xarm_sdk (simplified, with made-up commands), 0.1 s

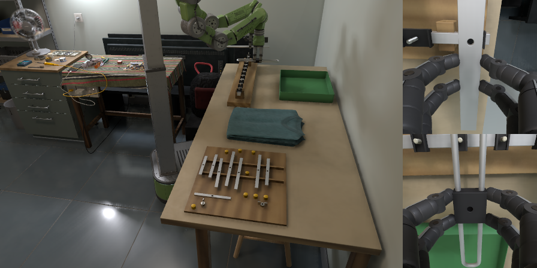R 512 -60 159, 0 0 -100, 42 91 0, 34, tips 18 -24 146, 18 25 146, -18 25 146, -18 -25 146. L 584 205 155, 0 0 -100, 42 91 0, 20, tips 18 18 146, 18 -18 146, -18 -18 146, -18 18 146. Base. Camera -213 -1795 827, 17 82 -54, 97 -22 -4
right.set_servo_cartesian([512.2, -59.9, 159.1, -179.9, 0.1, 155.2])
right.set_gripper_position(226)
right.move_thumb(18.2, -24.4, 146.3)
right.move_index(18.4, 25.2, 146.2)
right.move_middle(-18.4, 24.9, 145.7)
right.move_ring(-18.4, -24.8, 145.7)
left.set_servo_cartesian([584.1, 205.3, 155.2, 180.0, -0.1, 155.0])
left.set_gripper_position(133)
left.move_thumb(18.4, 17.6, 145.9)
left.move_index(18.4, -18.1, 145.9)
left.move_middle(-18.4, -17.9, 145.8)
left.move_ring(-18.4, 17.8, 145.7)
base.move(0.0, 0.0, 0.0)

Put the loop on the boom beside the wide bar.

right.set_servo_cartesian([512.2, -60.2, 159.2, -179.9, 0.1, 155.2])
right.set_gripper_position(128)
right.move_thumb(18.2, -1.4, 137.9)
right.move_index(18.4, -7.8, 133.0)
right.move_middle(-18.4, -7.0, 132.7)
right.move_ring(-18.4, 5.6, 132.9)
left.set_servo_cartesian([593.1, 206.3, 135.2, 180.2, -1.3, 155.0])
left.set_gripper_position(35)
left.move_thumb(18.4, -3.6, 136.4)
left.move_index(18.4, 13.0, 130.5)
left.move_middle(-18.4, 12.0, 130.9)
left.move_ring(-18.4, -11.3, 131.7)
base.move(0.0, 0.2, 0.0)
